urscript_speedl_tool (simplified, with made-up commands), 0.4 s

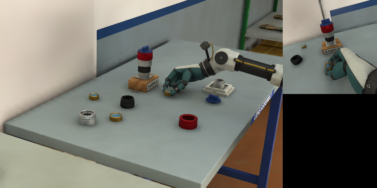R 124 556 1469, -59 67 -45, -61 0 79, 11, tips 15 28 124, 16 66 125, 6 44 71, -10 40 62, -21 39 56. Base. Camera 575, 2 36 93, 100 -4 0

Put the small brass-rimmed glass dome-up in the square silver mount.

speedl(in_tool([0.037, -0.018, -0.104, -0.23, 0.00, 0.21]), a=5)
rq_move(255)
set_thumb([0.000, 0.000, 0.000])
set_index([0.000, 0.000, 0.000])
set_middle([0.000, 0.000, -0.007])
set_ring([0.000, -0.001, -0.007])
set_little([-0.002, 0.000, -0.004])
set_base([0.000, 0.000, 0.000])
